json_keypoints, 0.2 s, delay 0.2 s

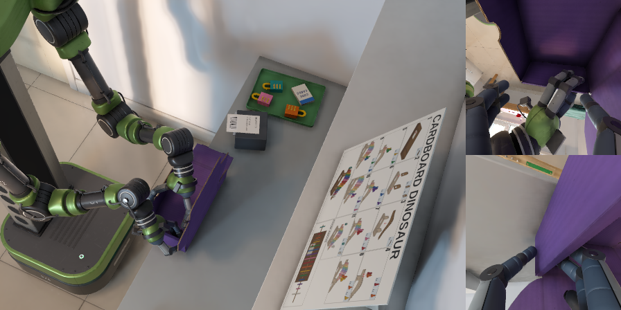R 614 -114 831, 49 23 -84, -38 92 3, 15, tips 0 -18 145, 12 18 145, -12 9 144. L 556 -67 900, -20 -60 -77, 98 -13 -16, 111, tips 0 67 145, 12 -61 147, -12 -61 147. Base. Camera 998 -696 2471, -18 49 -85, 91 40 4
{"right": {"points": [555.0, -142.0, 931.5, 620.9, -130.4, 830.4, 607.5, -98.2, 831.4], "thumb": [0.0, -18.5, 144.6], "index": [11.5, 17.9, 145.4], "middle": [-11.5, 9.3, 144.3]}, "left": {"points": [579.7, 5.6, 993.0, 620.0, -74.9, 890.1, 491.3, -58.5, 910.6], "thumb": [0.0, 67.4, 144.8], "index": [11.5, -61.2, 146.9], "middle": [-11.5, -61.1, 146.7]}, "base": [0.0, 0.0, 0.000]}

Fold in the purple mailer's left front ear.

{"right": {"points": [538.6, -121.3, 970.5, 608.8, -132.5, 869.0, 584.5, -75.7, 864.8], "thumb": [0.0, -32.2, 145.3], "index": [11.5, 31.2, 146.1], "middle": [-11.5, 31.0, 146.2]}, "left": {"points": [531.0, 79.7, 1004.5, 597.4, 23.5, 897.8, 474.1, -21.5, 930.4], "thumb": [0.0, 66.4, 145.8], "index": [11.5, -64.9, 146.8], "middle": [-11.5, -65.4, 146.7]}, "base": [-0.2, 0.0, 0.000]}
